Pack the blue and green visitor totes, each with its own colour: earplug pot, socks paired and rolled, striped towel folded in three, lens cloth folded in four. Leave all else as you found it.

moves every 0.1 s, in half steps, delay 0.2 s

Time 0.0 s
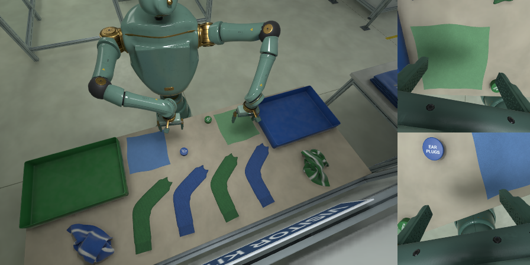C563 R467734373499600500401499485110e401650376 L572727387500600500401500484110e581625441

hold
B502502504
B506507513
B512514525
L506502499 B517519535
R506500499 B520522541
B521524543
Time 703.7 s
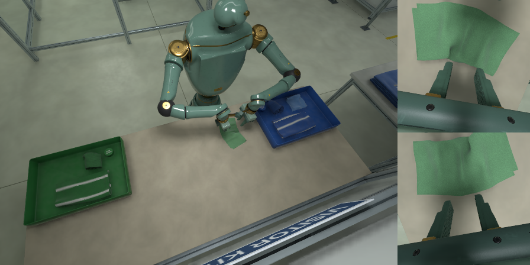C563 R548751388521597508534500406037e464692382 L574751398479597492466500594036e644693447

R500500500500498500500
hold
hold
R499500504500500500495 L501500498500500500503
R498500516497500500500 L508500486500498500500
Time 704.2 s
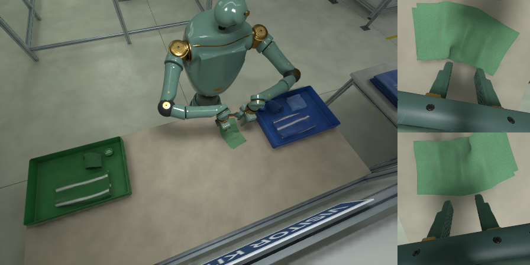C563 R548751388521597508534500406037e464692382 L574751398479597492466500594036e644693447

R496504535496500502495 L519500469503494500492
R494506561493500502500 L533502447503490500500
R495510582492502504495 L542504432504486501490
R509514583492502504500 L541508430504484501500
R528520572495500504495 L532514442503486500500
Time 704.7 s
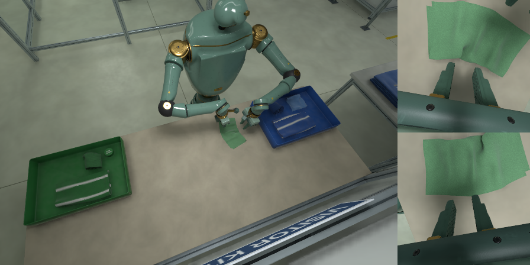C563 R547752397520598504534497406022e465692382 L579752390479598493461498592027e643693445

R553526556498500503500 L519522459503488500500
R573530543499500502495 L505528474502488501500
R583532536 L499530482502490501500
R584530532500500500496 L498528486500490500500
R566524526 L499522489500492500500
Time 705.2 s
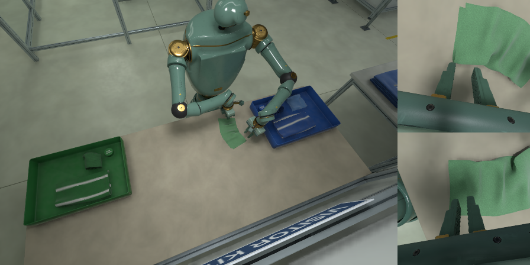C563 R559759412518598501534495406012e481697383 L585757378479598494451494587027e637694441

R547516518500500497497 L498516493500494500500
R524508508500500497500 L498508496
L498502499
hold
hold
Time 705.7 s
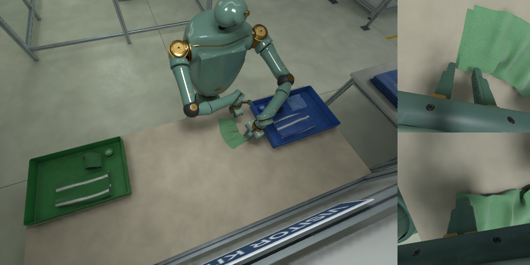C563 R572764417518598501534495406000e496701388 L584762375479598494446494584027e634697440

R500506500 L499506502
R500514500 L497516500
R500524500 L497528500
R501530498 L497534500
R501528498 L497534500
R500522500 L498528499
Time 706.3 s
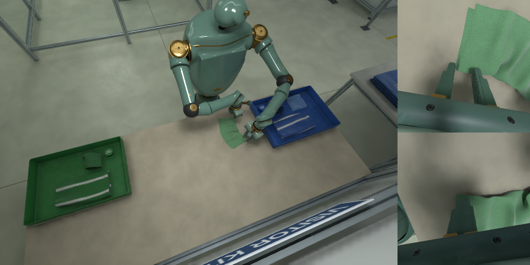C563 R572766417518598501534495406000e496703389 L584765375479598494446494584027e633699440

R500518500 L500524500
R500514500 L499520502
R500510500 L499514502
R500506500 L500510500
hold
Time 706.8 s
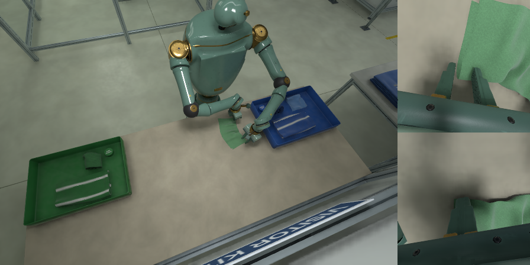C563 R572773417518598501534495406000e496707391 L584772375479598494446494584027e631703440

hold
L500504500500500500497
hold
hold
L499504502502500501495
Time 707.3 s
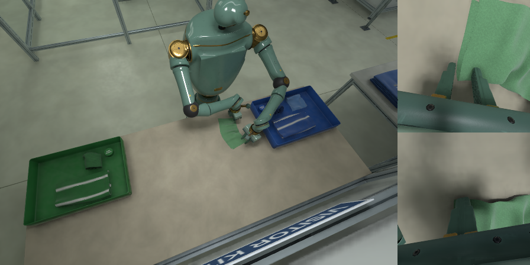C563 R572773417518598501534494406000e496707391 L584773375480598493446495584026e630703440

hold
L499504502502500501496
hold
L498504503500500500496
L496504505
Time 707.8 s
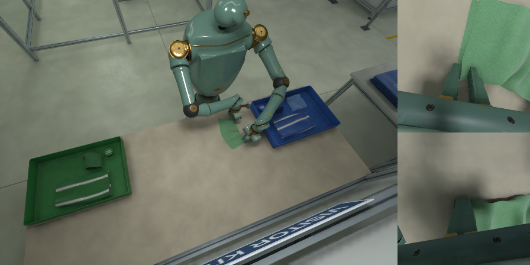C563 R572773417518598501534494406000e496707391 L584773375479598494446494584015e630703440

L498504506500500500497
L498504506
L499504504500500500497
L498504506
hold
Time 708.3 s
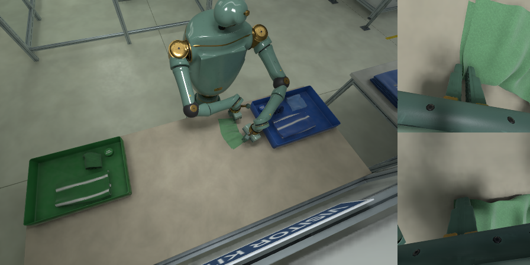C563 R572773417518598501534494406000e496707391 L583773376479598493446494584008e631703440

L496504505
L496504505
hold
hold
hold
